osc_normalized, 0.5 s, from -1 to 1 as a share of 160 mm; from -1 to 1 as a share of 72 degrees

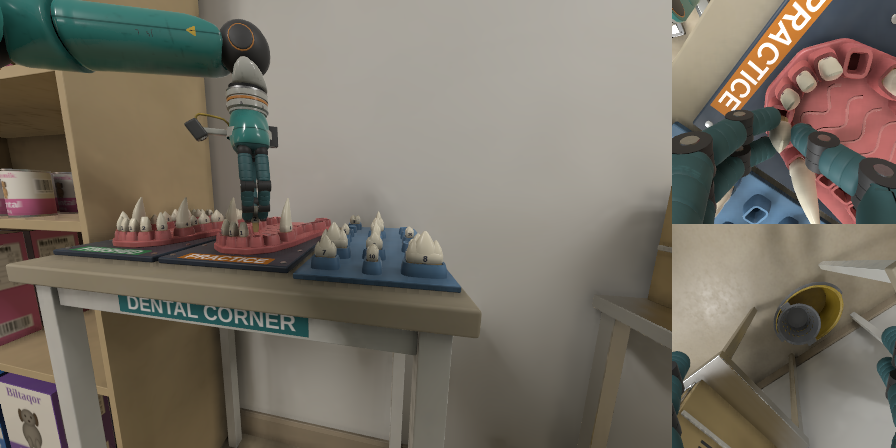R 433 -72 196, 0 0 -100, 0 100 0, 126, tips 0 -75 146, 12 74 147, -12 74 147. L 317 419 57, 0 -1 -100, 31 95 -1, 7, tips 0 12 146, 12 -10 147, -12 -12 147. Base. Head 46 8. Camera 159 66 88, 69 71 -14, 72 -70 0

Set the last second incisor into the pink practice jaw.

[0.000, 0.000, 0.000, 0.000, 0.000, 0.000, -1.00, 0.000, 0.000, 0.000, 0.000, 0.000, 0.000, 0.000, 0.000, 0.000, -0.002, 0.000, -0.068, 0.020, -0.009, -0.007, 1.00, 0.000, 0.000, 0.000, 0.000, 0.000, 0.000, 0.000, 0.000, 0.000, 0.000, 0.000, 0.000, 0.000, 0.000]
